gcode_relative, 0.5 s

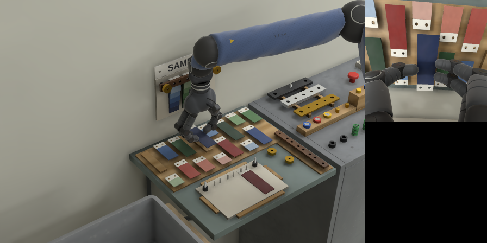R 824 -72 54, 0 0 -100, 12 99 0, 32, tips 0 -27 158, 15 27 160, -15 27 160. Base. Camera -318 1038 1225, 61 -55 -57, -67 -74 0

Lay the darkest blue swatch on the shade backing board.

G91 G1 X-105.3 Y45.5 Z2.3 A0.0 B0.0 C0.0 S17.0
